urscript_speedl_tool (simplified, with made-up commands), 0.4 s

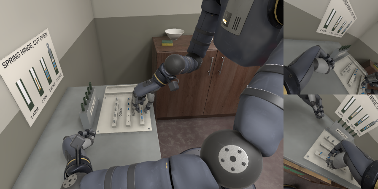R -14 460 541, -9 100 0, -100 -9 -4, 3, tips 15 33 125, 16 60 126, 6 43 74, -10 40 66, -22 39 59. L -184 432 396, 31 34 89, 94 0 -33, 0, tips 14 -39 123, 21 -48 125, 4 -49 125, -12 -51 122, -28 -53 110. Base. Camera 499, -2 58 81, 100 3 0

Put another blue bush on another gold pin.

right: speedl(in_tool([-0.031, 0.049, -0.024, 0.00, 0.00, 0.00]), a=5)
right: rq_move(245)
right: set_thumb([0.000, 0.000, 0.000])
right: set_index([0.000, 0.000, 0.000])
right: set_middle([0.000, 0.000, 0.000])
right: set_ring([0.000, 0.000, 0.000])
right: set_little([0.000, 0.000, 0.000])
left: speedl(in_tool([0.000, 0.000, 0.000, 0.00, 0.00, 0.00]), a=5)
left: rq_move(255)
left: set_thumb([0.000, 0.000, 0.000])
left: set_index([0.000, 0.000, 0.000])
left: set_middle([0.000, 0.000, 0.000])
left: set_ring([0.000, 0.000, 0.000])
left: set_little([0.000, 0.000, 0.000])
set_base([0.000, 0.000, 0.000])
